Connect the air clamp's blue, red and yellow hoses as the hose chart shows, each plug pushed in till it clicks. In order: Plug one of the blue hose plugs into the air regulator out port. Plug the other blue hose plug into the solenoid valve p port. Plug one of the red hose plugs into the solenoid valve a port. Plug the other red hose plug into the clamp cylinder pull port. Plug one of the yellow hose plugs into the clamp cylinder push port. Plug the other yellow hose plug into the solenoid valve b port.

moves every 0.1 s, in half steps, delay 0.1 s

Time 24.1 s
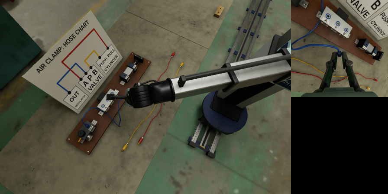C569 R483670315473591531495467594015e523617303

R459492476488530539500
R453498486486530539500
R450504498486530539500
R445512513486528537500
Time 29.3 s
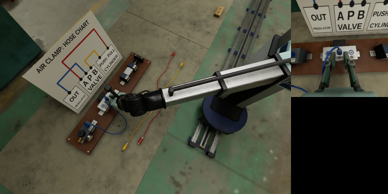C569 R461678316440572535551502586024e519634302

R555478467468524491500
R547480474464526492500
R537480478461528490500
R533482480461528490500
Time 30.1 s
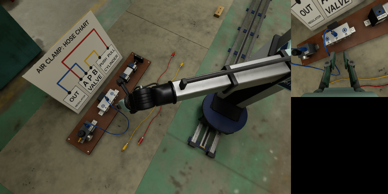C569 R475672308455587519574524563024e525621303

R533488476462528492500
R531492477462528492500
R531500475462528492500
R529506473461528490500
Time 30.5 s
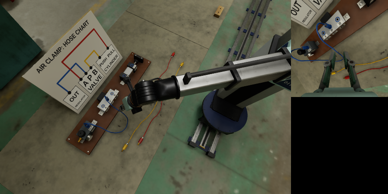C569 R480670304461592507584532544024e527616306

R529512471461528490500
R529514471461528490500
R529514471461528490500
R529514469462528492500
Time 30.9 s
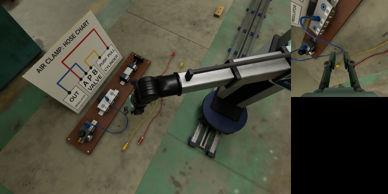C569 R486671299467594490592534520024e529616309

R529514469462528492500
R529514469464528492500
R529514469463526490500
R527516469461526490500
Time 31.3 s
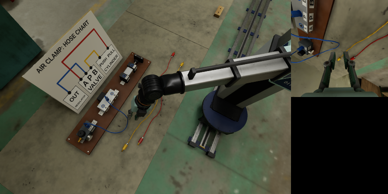C569 R490673294469592477595532500024e533619312

R527516469461528490500
R527516471462528492500
R531516469462528492500
R530520467462528492500
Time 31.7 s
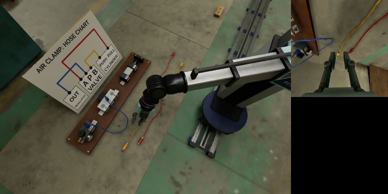C569 R495676288468586461594523476024e537624315

R532526464461528490500
R534530464463528490500
R534532464466526492500
R532532466468524493500
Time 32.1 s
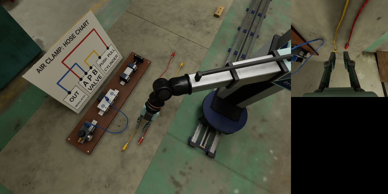C569 R500680283466579450590513459024e544631316

R525526473474518493500
R519522481480514495500
R511512487
hold
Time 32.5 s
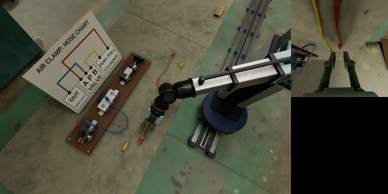C569 R504684278463572441585502448024e550639316

hold
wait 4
R492512490
R485524479
R477538469
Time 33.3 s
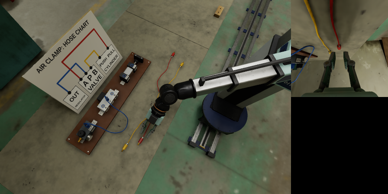C569 R505685277462571441584500446024e551640316

R476542465500502500500
R483538475
R491528484
R496516494
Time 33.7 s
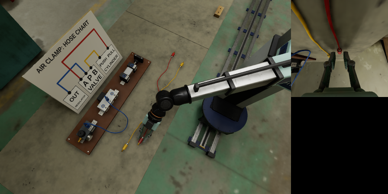C569 R501692272462571441584500446024e547646311

hold
hold
hold
R500500500500500500476
hold
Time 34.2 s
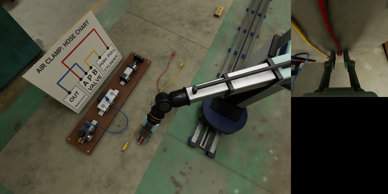C569 R501694271461571441584500445024e547648310

hold
hold
hold
hold
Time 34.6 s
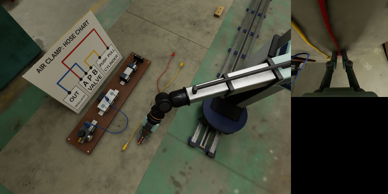C569 R501694271461571441584500445015e547648310

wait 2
R496482504504496502500
R492464508508492502500
R485438515518486503500
R479426519524482505500
R473430523532478509500
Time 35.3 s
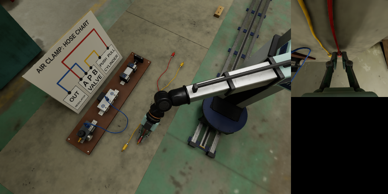C569 R500689272463573442586503449015e545642310

R469442527534474508500
R469462527536472508500
R467474528538472508500
R469484527539472510500
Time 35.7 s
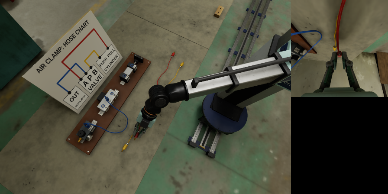C569 R495679277467581452592516463015e538629309

R469486527539472510500
R469488527539472510500
R469488527538472508500
R469486527538472508500
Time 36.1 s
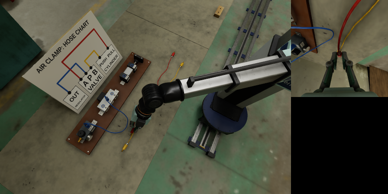C569 R490676281469589466595527483015e532624306

R469486527538472508500
R469486527539472510500
R469486525539472510500
R469486527539472510500
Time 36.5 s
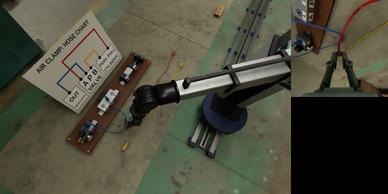C569 R485674286469593480594533505015e527620303

R467486528536472508500
R467486528538472508500
R467484528539472510500
R469484527539472510500
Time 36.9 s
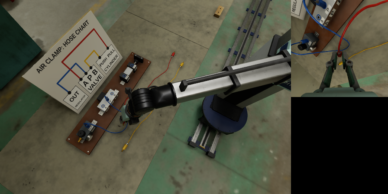C569 R480672290466594495590534528015e523617299

R469484527539472510500
R467486528537472510500
R465488526539472510500
R463492528539472510500
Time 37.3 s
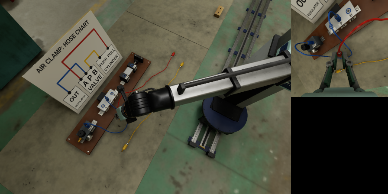C569 R474669295460591510581531549015e521616296

R461496528538472508500
R457502530538474508500
R453508530539474510500
R449516532539472510500
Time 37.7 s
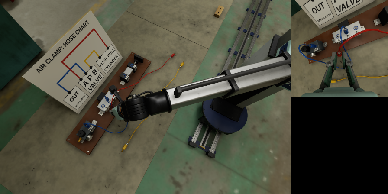C569 R468668300453585522571522567015e519618294

R445522533537472510500
R447524532534474508500
R451522528532476509500
R461516522526480507500
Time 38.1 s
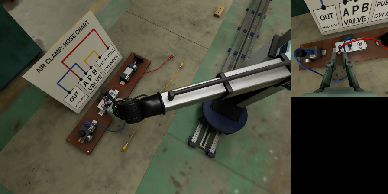C569 R460671304445578530560511580015e515625294

R473512515520486505500
R484506509
hold
R498500502
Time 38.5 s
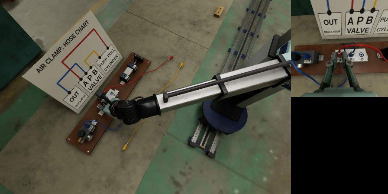C569 R454674308439571535550501586015e513631295

hold
hold
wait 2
R500506502
R498514502
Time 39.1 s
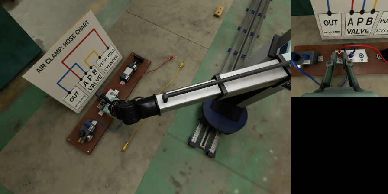C569 R454674308439571535550500587015e513631295

R498518502
R498518502
R500516502498498500500
R500516502
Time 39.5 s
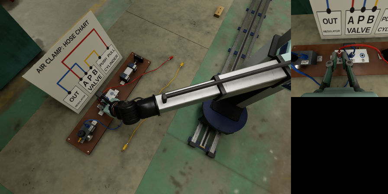C569 R453677309439571535550500587015e512633295

R500518500
R498522500500500498500
R496526500
R496530500498500496500
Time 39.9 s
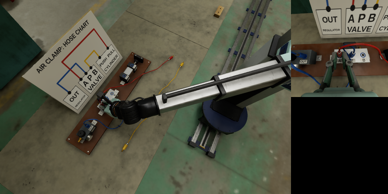C569 R454678309438571535549500587015e513635295

R496530502
R496534502
hold
hold
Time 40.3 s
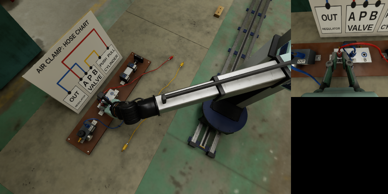C569 R453680309438571534549501587015e512637296

R496516500498502496500
R498506500500502498500
R498500500
R500496500
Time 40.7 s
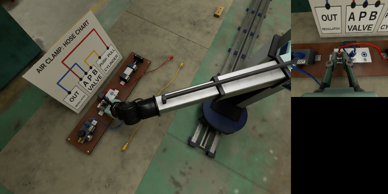C569 R454680309438570535549501587015e513637295

hold
hold
R500496500
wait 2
R500496500500500500510
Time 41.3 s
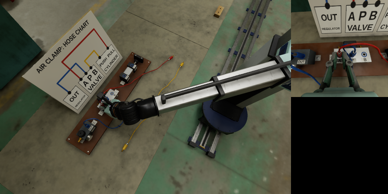C569 R453680309439571535550500587015e512636295

R500496500500500502509
hold
hold
hold
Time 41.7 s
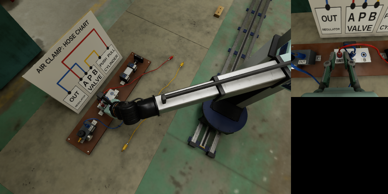C569 R453679309438571535550500587024e512636295

hold
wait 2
R516494491500498498500
R533488480500496494500
R559476467501492488500
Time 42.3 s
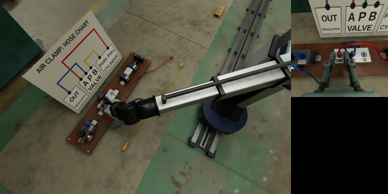C569 R454679309438571535550500587024e513636295

R576466456503488480500
R584460454505484472500
R586458460504480464500
R581464480504476460500
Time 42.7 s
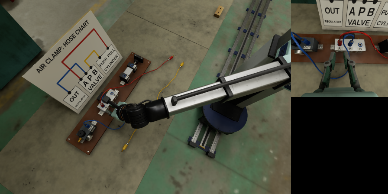C569 R465675302443576532544495590024e521629291

R578474504504474458500
R572488539504474458500
R567500565506474458500
R564508583506476458500
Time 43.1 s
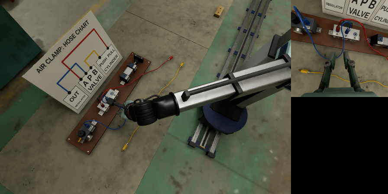C569 R478669302458586528529484594024e526619293

R562510589506476458500
R562510591504476458500
R562510593504476458500
R562510595506476458500
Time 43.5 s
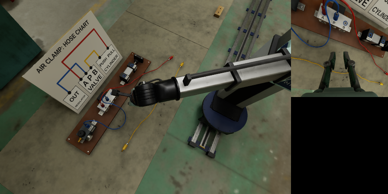C569 R489671316476593526510476597024e527617306

R564510593506474458500
R562512593506474458500
R562512593506476458500
R562510595506476458500
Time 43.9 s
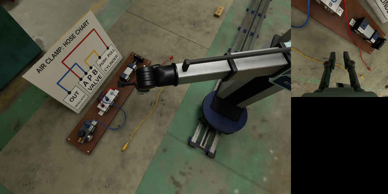C569 R499673331495596526489473596024e527617320

R562510595506476458500
R562508593506476458500
R562510593506476458500
R562510593506476458500
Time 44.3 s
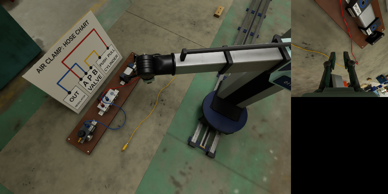C569 R510674347514594530470475592024e527619332

R562510595506476458500
R562508593506474458500
R562508595506474458500
R562514595506474458500
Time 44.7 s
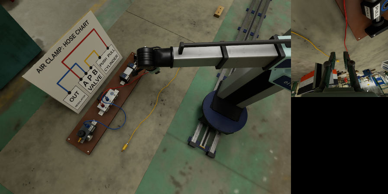C569 R520676363531588536452482586024e527624343

R563522597506476460500
R560532593506478462500
R556538585505480468500
R545540568503486474500
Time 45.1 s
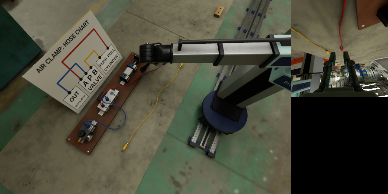C569 R530679379545578544437493577024e530631353

R532532551503490482500
R517522529
hold
hold
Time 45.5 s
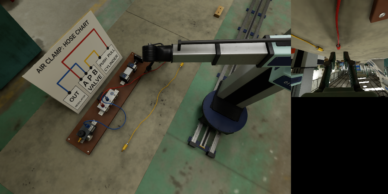C569 R537685389551571549431500573024e532640359

hold
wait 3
R510506506
R519514511500502500500
R529526517
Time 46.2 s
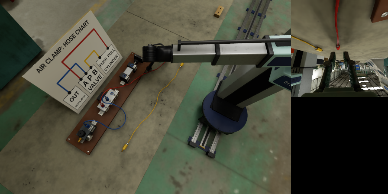C569 R537685389551571549431500572024e533640359

R529532517500504500500
R525534515
R517530513
R510526508
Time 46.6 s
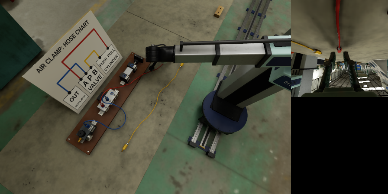C569 R542690392552571548432499574024e537645362

R506520504
hold
hold
hold
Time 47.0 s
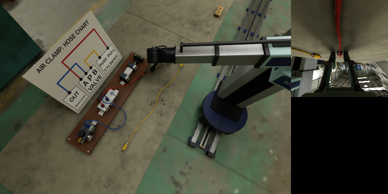C569 R543694393552571548432500574024e538648363

R500500500500500500476
hold
hold
hold
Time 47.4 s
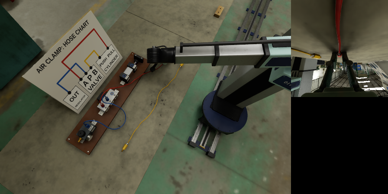C569 R543694393552571548432500574015e538648363

hold
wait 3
R494482496498502504500
R488462491498504508500
R479434481497510518500
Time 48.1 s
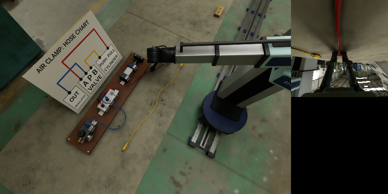C569 R543694393552571548433499574015e538647363

R471420473497516526500
R462426468496522534500
R458444464496524538500
R458464464496524542500
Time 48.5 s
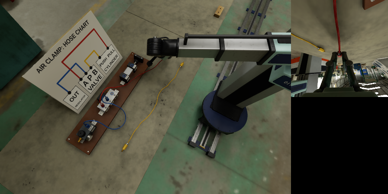C569 R539682389545578543439492579015e537634362

R458474464496526542500
R458480464494526544500
R456484464494526544500
R456486464494524544500
